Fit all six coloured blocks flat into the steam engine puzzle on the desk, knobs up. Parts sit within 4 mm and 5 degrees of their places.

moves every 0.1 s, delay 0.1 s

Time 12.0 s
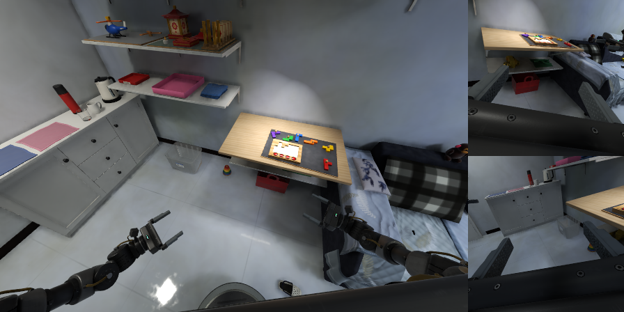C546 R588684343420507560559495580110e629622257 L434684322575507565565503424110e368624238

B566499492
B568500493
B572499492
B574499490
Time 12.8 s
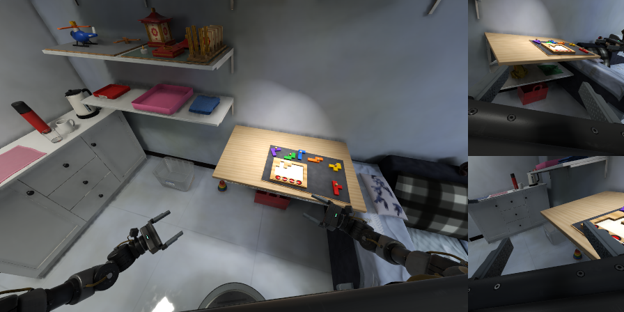C546 R588684342420507560559495580110e629622255 L434684322575507565565503424110e368624237

B578499491
B578499490
B577499491
B576499491
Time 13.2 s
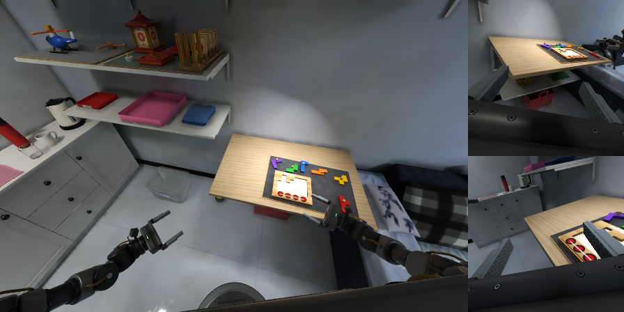C546 R588684342420507560559495580110e629622255 L434684322575507565565503424110e369624236

B576500491
B573500491
B571500491
B568499490
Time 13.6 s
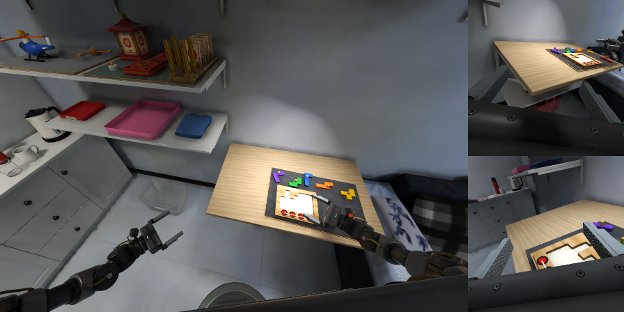C546 R588684342420507560559495580110e629622256 L434684322575507565565503424110e368624237

B564499491
B561499492
B557500494
B553500494
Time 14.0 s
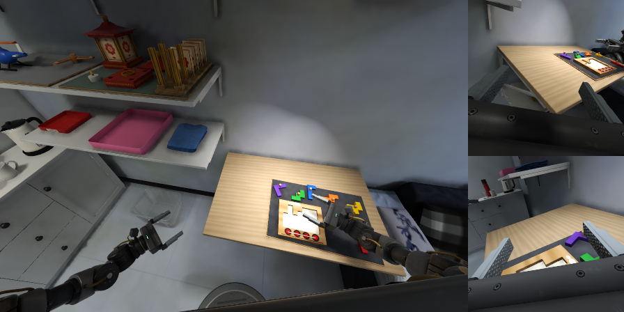C546 R588684342420507560559495580110e629622256 L434684322575507565565503424110e368624238

B548500494
B545500493
B540500494
B534500495
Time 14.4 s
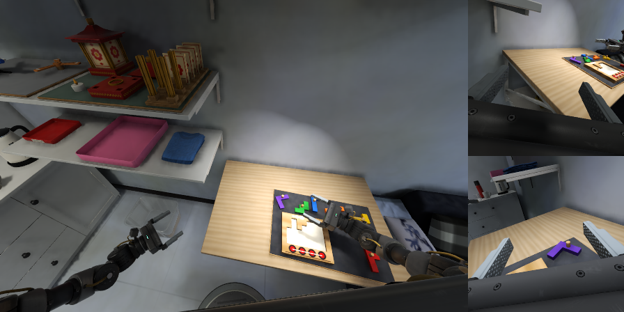C546 R588684342420507559559495580110e629622257 L434684322575507565565503424110e368624239

B529500496
B523500497
B517500497
B512500498
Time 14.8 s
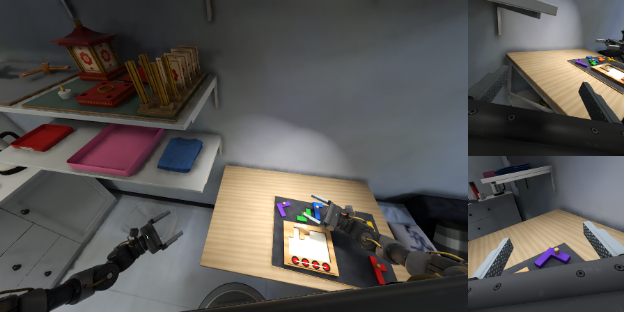C546 R588684342420507559559495580110e629622257 L434684322575507565565503424110e368624240

hold
hold
hold
hold
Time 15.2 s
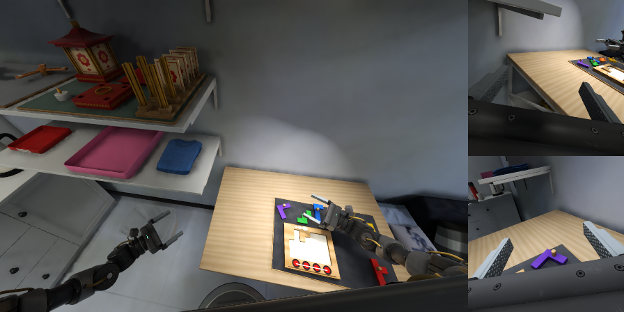C546 R588684342420507559559495580110e629622259 L434684322575507565565503424110e368624241

hold
hold
R500500500500500500460
R502498494499501499460
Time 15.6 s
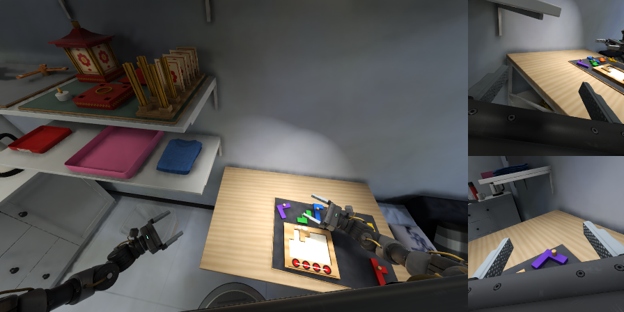C546 R588684342420507560559495580110e629622259 L434684322575507565565503424110e368624241

R505495485497501497460
R510491471495503494460
R514487459492504492460
R517484448489505489463
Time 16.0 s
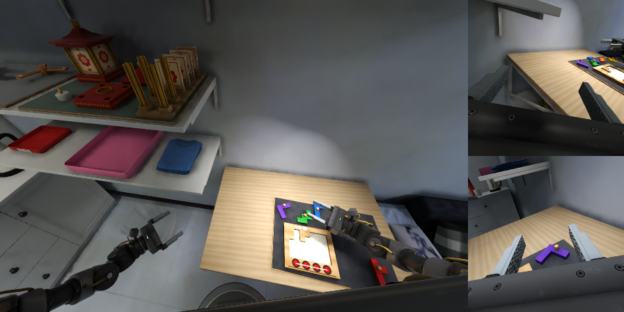C546 R590682336422514561561496579061e634617254 L434684322575507565565503424110e368624241

R518483444487505488500
R516485444486505487500
R512489450485505487500
R505497465485505486500
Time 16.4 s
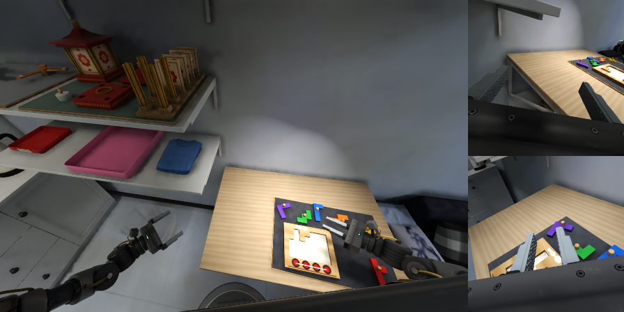C546 R597677315431536562566499575032e649595242 L434684322575507565565503424110e368624242

R497506483485503486500
R486519508486501487500
R478527530489499489500
R473531544492498491500
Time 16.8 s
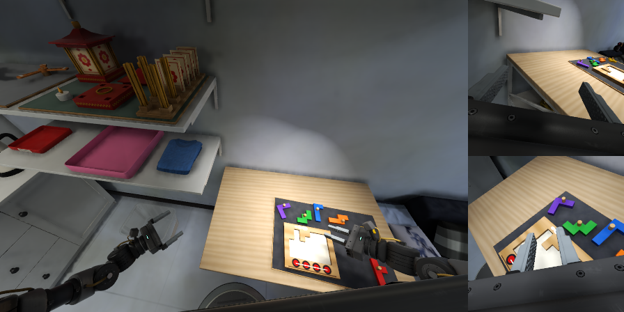C546 R595680311441559556569501572032e654583244 L434684322575507565565503424110e368624242

R474531548494496494500
R474530550496496495500
R474529550497496497500
R473528551498496497500
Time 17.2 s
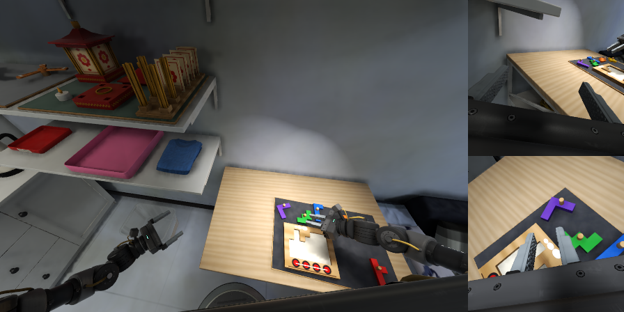C546 R585692329444567549566500575032e646600252 L434684322575507565565503424110e368624241

R474528551498496497500
R475527549498496497500
R478524544499497498500
R483518533499498499500
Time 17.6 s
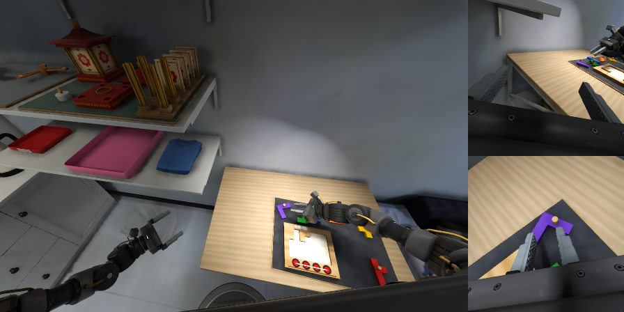C546 R575702348443570544562500579032e633614267 L434684322575507565565503424110e368624241

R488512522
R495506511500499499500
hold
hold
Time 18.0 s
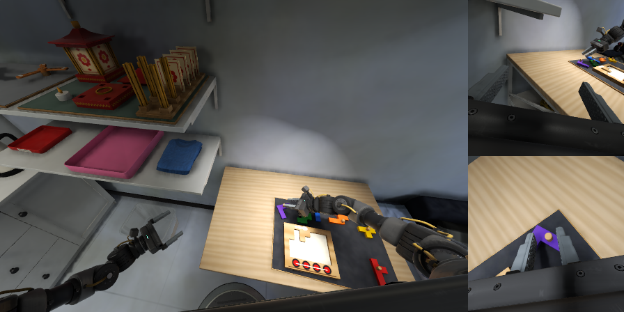C546 R571707356443570543560500580032e624619277 L434684322575507565565503424110e368624241

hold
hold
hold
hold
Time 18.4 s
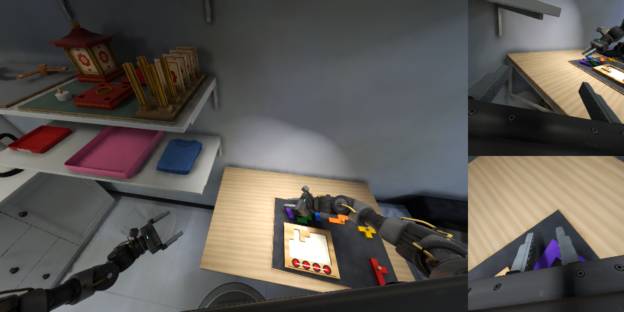C546 R571706356443570543560500580032e623619277 L434684322575507565565503424110e368624241

R507499498500503500500
R515499495499506499500
R530498490498511498500
R542498486498515498500
R554497482498519497500
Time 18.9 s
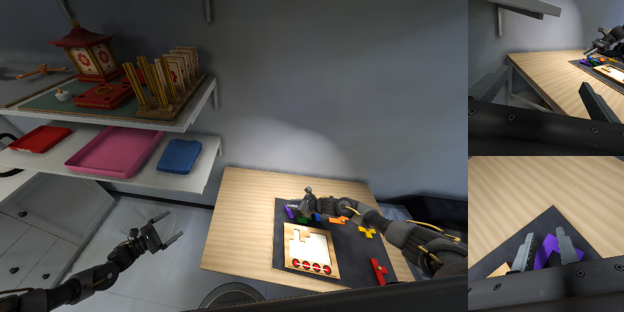C546 R576706354447571546565500576032e626618274 L434684322575507565565503424110e368624241

R558497480497521497500
R560496480497522497500
R560496480497523498500
R560496480497523498500
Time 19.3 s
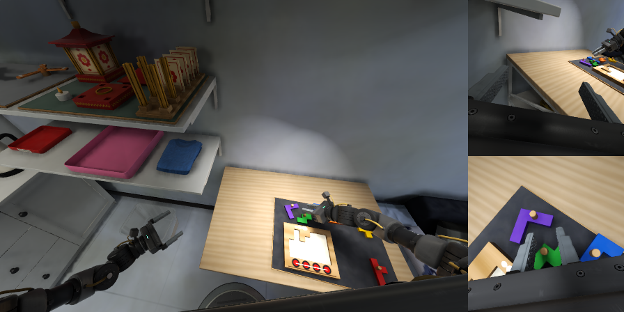C546 R597705347463575555583500556032e636613262 L434684322575507565565503424110e368624241

R560497480496522499500
R560497480496522499500
R560497480496522499500e513485481
R560497479496522499500
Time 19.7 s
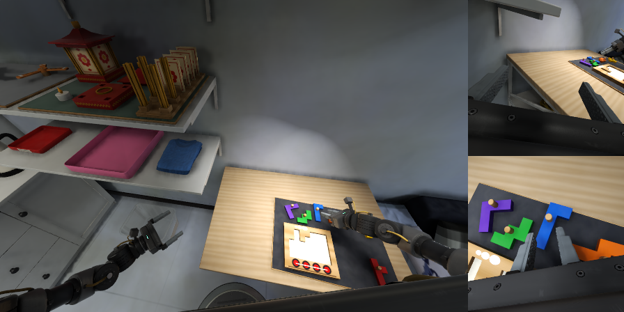C546 R620704340481578559595501530032e643606253 L434684322575507565565503424110e368624241

R560497479496522499500
R560496479496522499500
R561496479495522499500
R559498479495522500500
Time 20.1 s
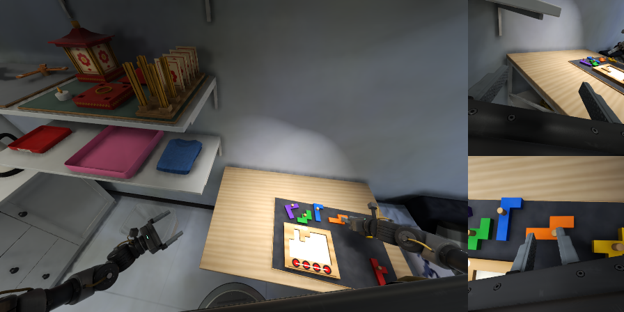C546 R643702332499581558600500501032e647600248 L434684322575507565565503424110e368623241

R558500480496522500500
R549507482496519500500
R540512486497515500500
R522515491
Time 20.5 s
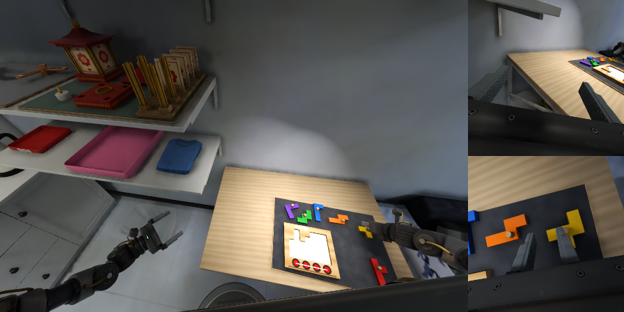C546 R664702324514584552597500474032e649596246 L434684322575507565565503424110e368623241

R510512497500504500500
R502507499500501500500
R500502500
hold
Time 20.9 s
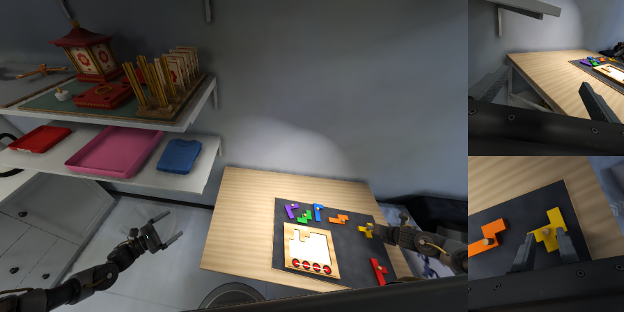C546 R670707322517585549594500467032e646600247 L434684322575507565565503424110e368623241

hold
hold
R501504502
R502509505
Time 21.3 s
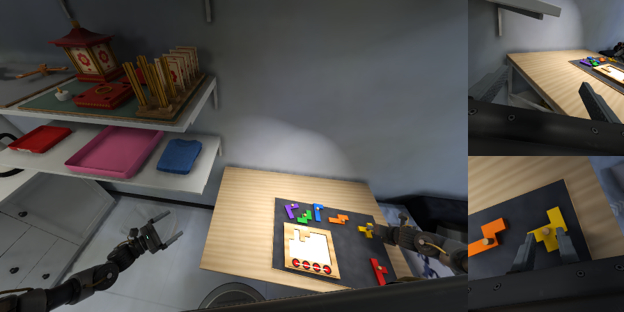C546 R670707322517585549594500467032e647600247 L434684322575507565565503424110e368623241

R502516508
R502521510
R501520508
R500514505
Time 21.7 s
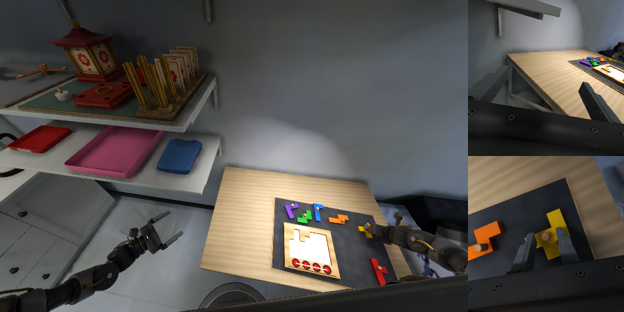C546 R671713325517585549594500467032e643606250 L434684322575507565565503424110e368623241

hold
R500502499
hold
R501500500500500500476
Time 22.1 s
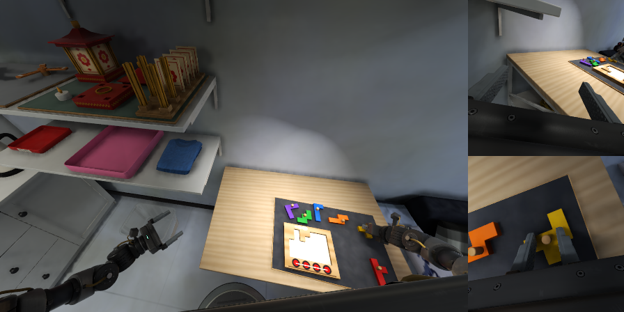C546 R671716326517585549594500467032e640610253 L434684322575507565565503424110e368623241

R500500500
hold
hold
hold
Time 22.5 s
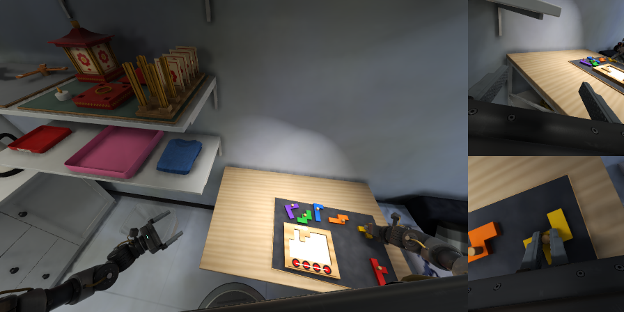C546 R671716325517585549594500467013e640610253 L434684322575507565565503424110e368623241

hold
Re498503498
Re496506496
R500500500e494508494
Re494509494
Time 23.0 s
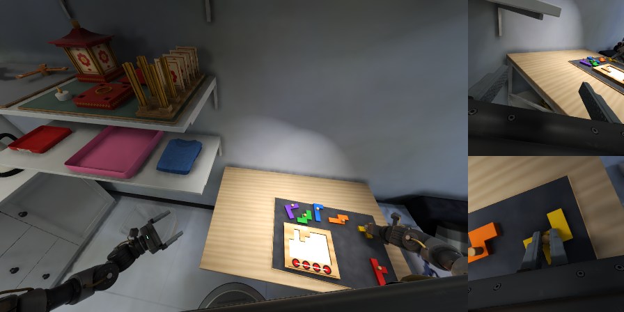C546 R671716325517585549594500467012e639611252 L434684322575507565565503424110e368624241

Re494509493
R500495500
R500488500
R498474499500501500500
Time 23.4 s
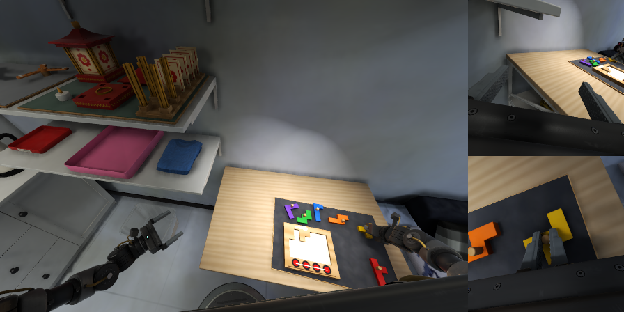C546 R671716325517585549594500467012e638614250 L434684322575507565565503424110e368624241

R495461497500503500500e521472478
R486459495500508500500e519472474
R475468491500515500500e511483475
R466483488500520500500
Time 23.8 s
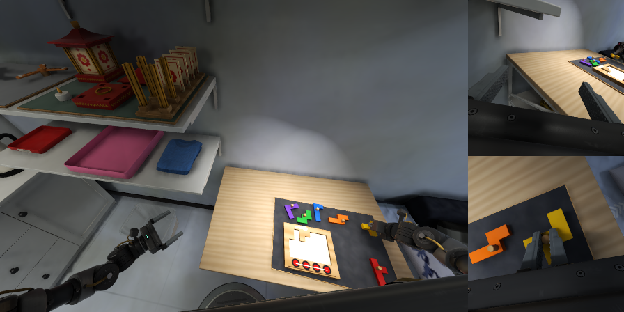C546 R669703325519585548593500463012e644605242 L434684322575507565565503424110e368624241

R463493487500523500500
R463499487500523500500
R463501486500523500500
R464500486500523500500
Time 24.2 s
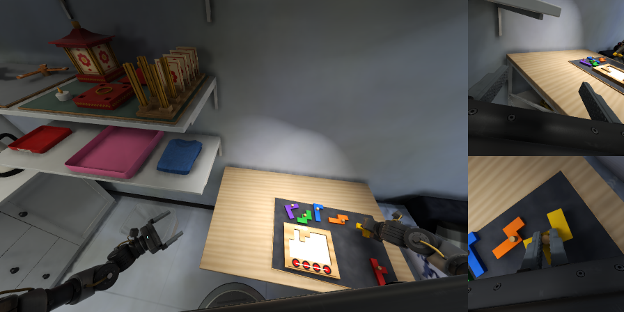C546 R656699320532585541579500439012e643607236 L434684322575507565565503424110e368624241

R464500486500523500500
R464500486500522500500
R463501486500522500500
R464500487500523500500
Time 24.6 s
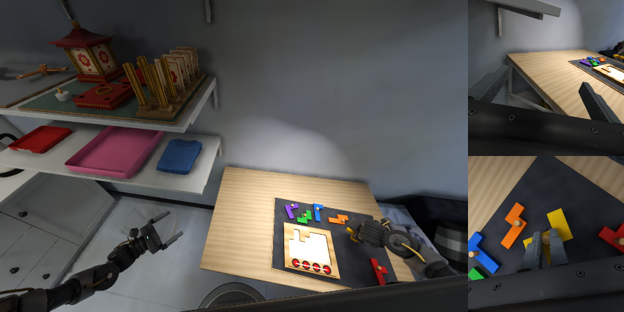C546 R642699315542585530558500419012e636616233 L434684322575507565565503424110e368624241

R463500486500523500500
R463500486500523500500
R462500486499523500500
R463501486499523500500
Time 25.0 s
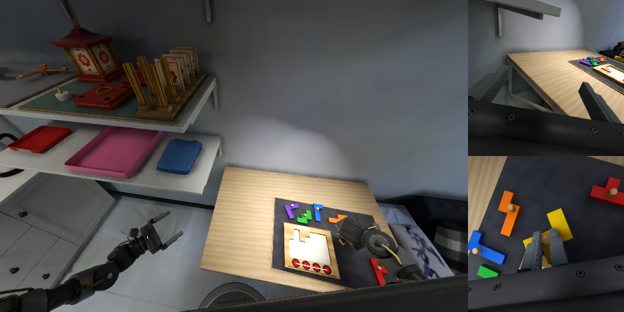C546 R628699310549585517532501405012e624628231 L434684322575507565565503424110e368624241

R463500486500522500500
R464500486500522499500
R463500486500522500500
R463501486499523500500
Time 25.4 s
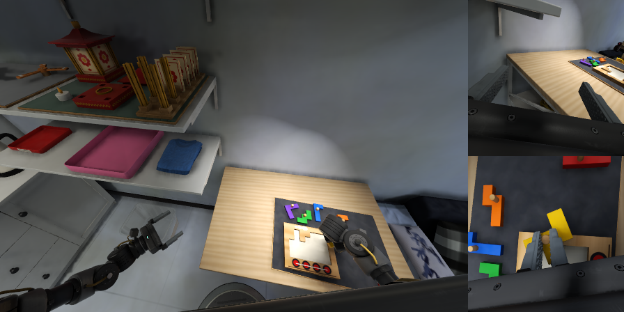C546 R615699304552585502503501400012e612637232 L434684322575507565565503424110e368624241

R463501486500523500500
R466504487500521500500
R471509489500517500500
R480513492499512500500
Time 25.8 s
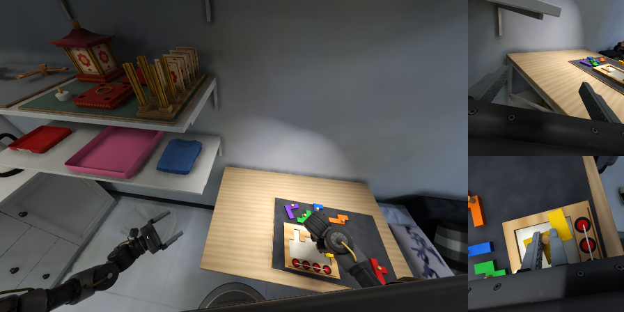C546 R601700299550585487474501403012e602643235 L434684322575507565565503424110e368624241

R490512496
R497508499
hold
R500501500
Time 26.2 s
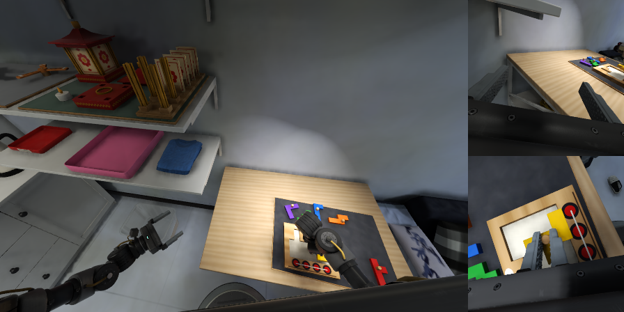C546 R595704297549585481464500407012e598644237 L434684322575507565565503424110e368624241

hold
hold
R499503501
R499507501
R499512501
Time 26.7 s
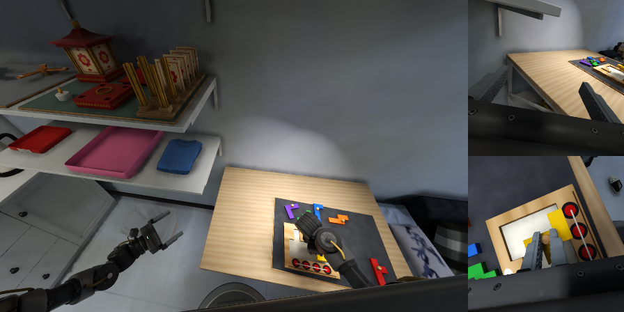C546 R595704298549585481464500407012e598644237 L434684322575507565565503424110e368624241

R500515501
R500515501
R500514500
R500512500
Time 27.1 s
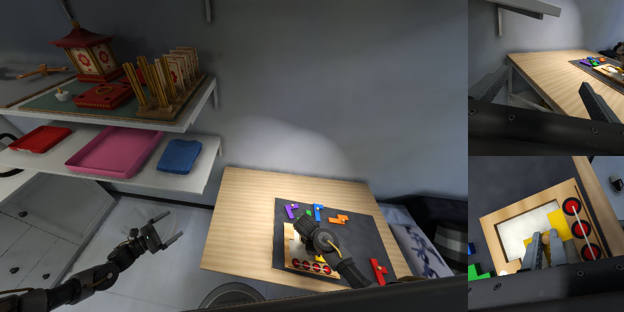C546 R595709298549585481464500407012e598644239 L434684322575507565565503424110e368624241

R500510500
R500506500
hold
hold
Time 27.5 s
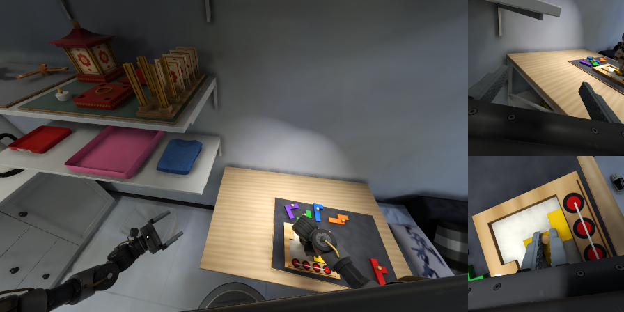C546 R595713298549585481464500407012e598644240 L434684322575507565565503424110e368624241

hold
R500500500500500500510
R500500500500500500506
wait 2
R499497500
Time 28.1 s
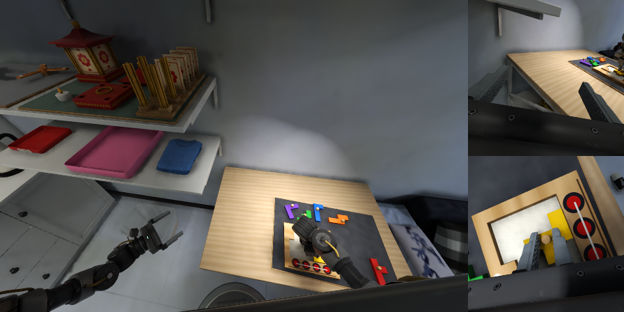C546 R595714298549585481464500407018e598644240 L434684322575507565565503424110e368624241

R499491500
R501481500500501500513
R505469499e505498492
R518468496500502499500
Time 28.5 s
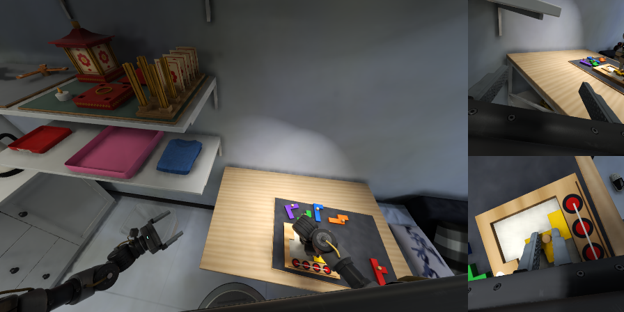C546 R595710298549585481464500407018e598644239 L434684322575507565565503424110e368624241

R537477492499504498500
R552490488499505497500
R559496486499505497500
R560498486499505497500
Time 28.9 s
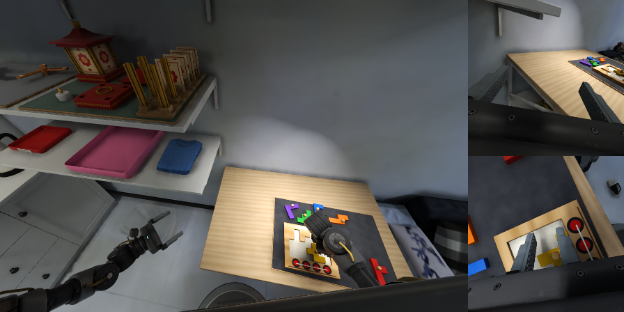C546 R606701296549584478460500408031e602642234 L434684322575507565565503424110e368624241

R559499486498505497500
R558498486498506496500
R557499486498505496500
R558500486499505497500
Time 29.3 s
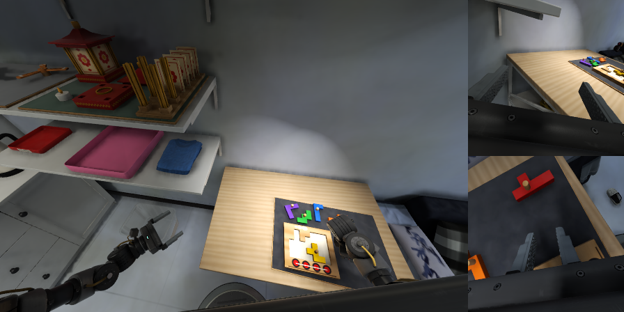C546 R628701290551582473454499411031e608639229 L434684322575507565565503424110e368624241

R558502486499505497500
R550507488499505497500
R539512491
R525514495499502499500
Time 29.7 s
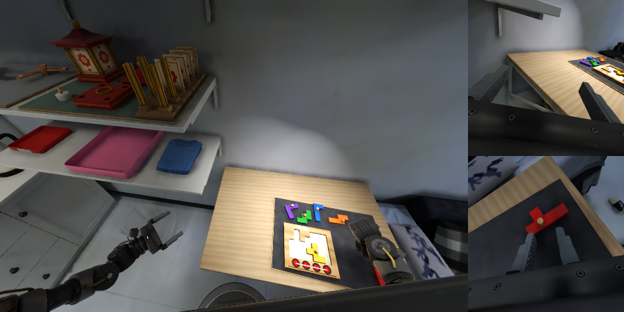C546 R649702285552580468448500415031e612636228 L434684322575507565565503424110e368624241

R512512497
R503508499
hold
hold
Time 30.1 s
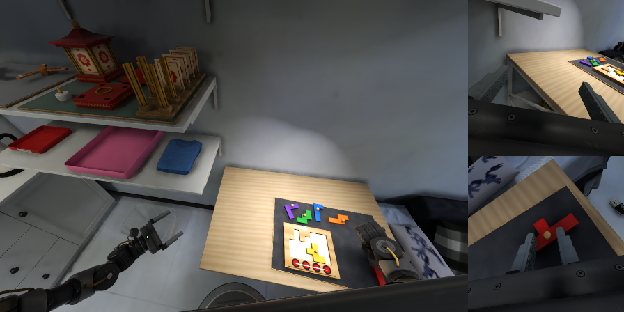C546 R656707283552579466446499416031e614635230 L434684322575507565565503424110e368624241

hold
R502504499
R504509498
R507517496
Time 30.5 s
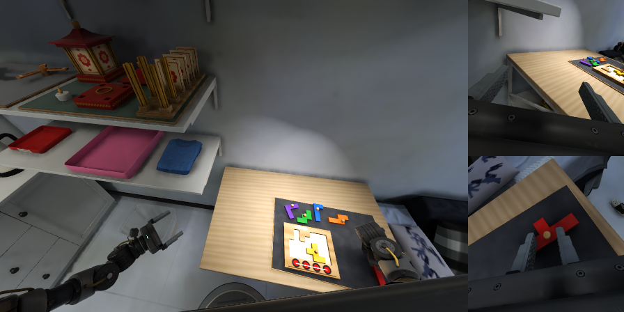C546 R656707283552579467446500416031e614635230 L434684322575507565565503424110e368624241

R508521496
R507520496
R504514498
R501507499
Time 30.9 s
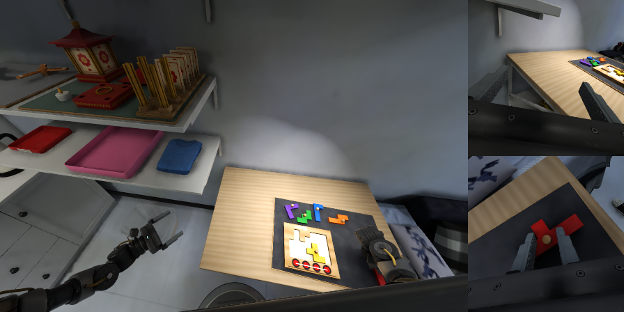C546 R659714282552579467446499416031e614635233 L434684322575507565565503424110e368624241

hold
hold
R500500500501500500476
hold
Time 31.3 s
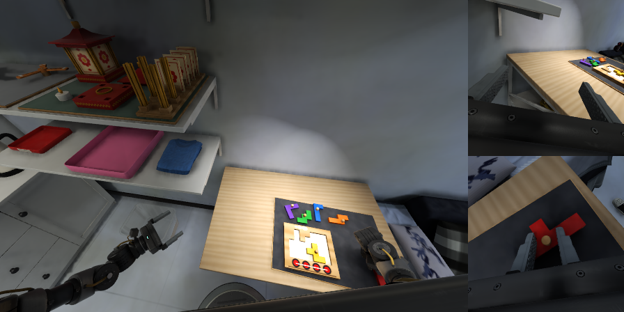C546 R659716282552579467446500416031e615635233 L434684322575507565565503424110e368624241

hold
hold
hold
hold
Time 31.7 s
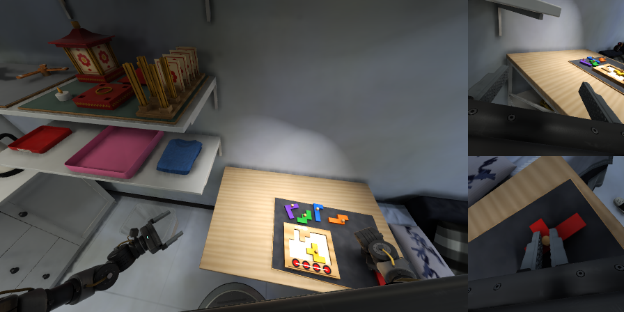C546 R659716282552579467446500416012e614635233 L434684322575507565565503424110e368624241

R500499500
R500493500
R500484500
R498470500500498500500
R496459501499496500500
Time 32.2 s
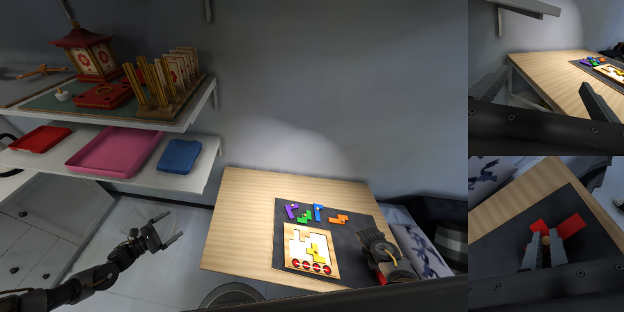C546 R659712282552579467446500416012e615635232 L434684322575507565565503424110e368624241

R491461503499490499500
R486472506500484499500
R481487507500479500500
R481495508500478500500
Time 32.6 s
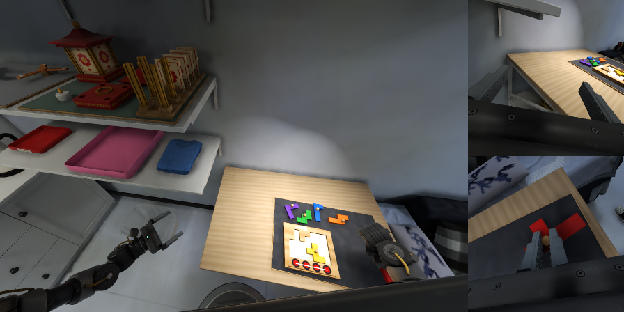C546 R655700283557579475459500409012e616633224 L434684322575507565565503424110e368624241

R480499508500478500500
R481500508500478500500
R480500508500478501500
R480500508500478501500
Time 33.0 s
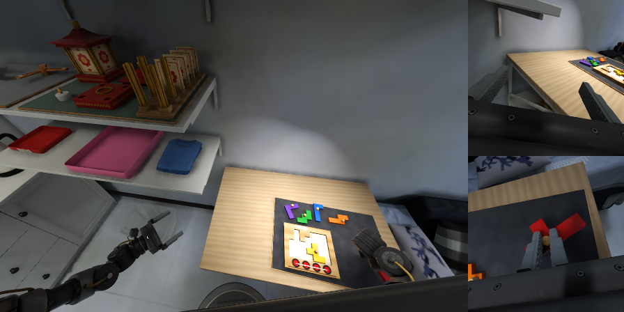C546 R648699286562578492487500401012e623627220 L434684322575507565565503424110e368624241

R480500508500478500500
R479501508500478500500
R479501508500478500500
R478501508500478501500e529468536
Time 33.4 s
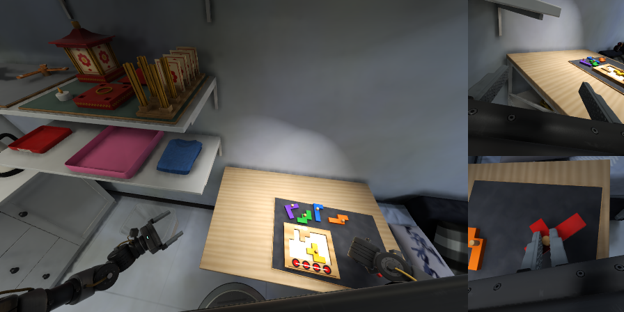C546 R640699289561578510516500401012e635616224 L434684322575507565565503424110e368624242

R479500508499478501500e524469541
R478501507499478501500e517475541
R480500506500479500500e510482537
R480501505500478500500e503493528
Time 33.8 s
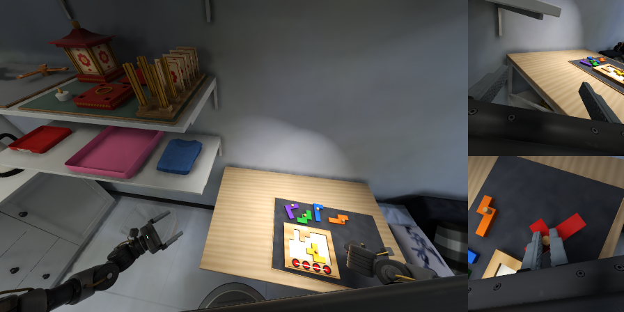C546 R632699292556579526543500410012e645604239 L434684322575507565565503424110e368624241

R481499505500478500500
R481499506500478500500
R480499507500478500500
R479500507500478500500
